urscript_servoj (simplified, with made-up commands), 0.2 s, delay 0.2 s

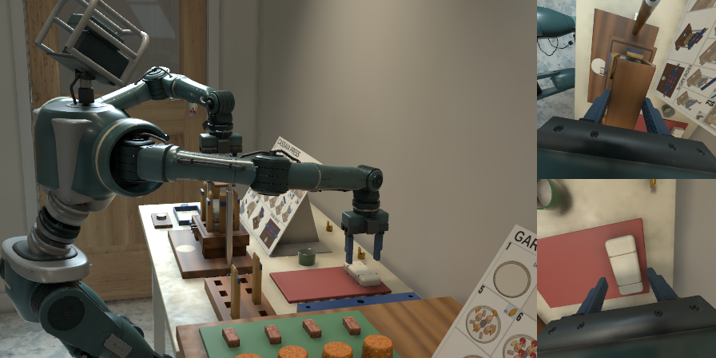R joints 88 53 -99 54 -86 80 -69, 551 -482 69, 1 -1 -100, 94 -34 1, 68. L joints 113 -4 -96 87 -67 84 -23, 358 -112 225, 1 0 -100, 93 -37 1, 55. Torso joints 301. Base. Camera -561 -1476 658, 60 76 -26, 79 -62 3
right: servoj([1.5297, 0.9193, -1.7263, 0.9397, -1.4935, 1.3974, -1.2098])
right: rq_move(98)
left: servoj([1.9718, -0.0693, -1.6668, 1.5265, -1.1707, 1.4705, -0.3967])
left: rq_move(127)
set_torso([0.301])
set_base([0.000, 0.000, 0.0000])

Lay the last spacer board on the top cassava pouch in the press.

left: servoj([1.9574, -0.0708, -1.6819, 1.5375, -1.1808, 1.4600, -0.3903])
left: rq_move(150)
set_base([0.000, 0.000, -0.0004])
